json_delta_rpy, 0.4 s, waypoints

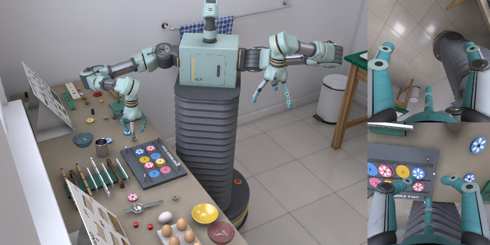R 349 -314 119, 0 0 -100, -99 -17 0, 58, tips 0 -37 147, 32 18 147, -32 18 147. L 361 292 352, -1 0 -100, 34 -94 0, 142, tips 0 82 147, 71 -41 147, -71 -41 147. Base. Camera 1814 118 1200, -82 -11 -56, -13 99 -1

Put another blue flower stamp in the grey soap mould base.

{"right": {"position": {"x": -2.8, "y": -2.0, "z": 0.3}, "rotation": {"roll": 0.2, "pitch": -0.2, "yaw": -0.1}, "thumb": {"thumb_x": 0.0, "thumb_y": 0.2, "thumb_z": -0.1}, "index": {"index_x": -0.9, "index_y": 0.1, "index_z": -0.4}, "middle": {"middle_x": -0.3, "middle_y": 0.3, "middle_z": 0.1}}, "left": {"position": {"x": -3.4, "y": -2.4, "z": 1.8}, "rotation": {"roll": 0.1, "pitch": -0.3, "yaw": -0.3}}, "base": {"forward": -88.9, "left": -56.0, "turn_left": 4.3}}
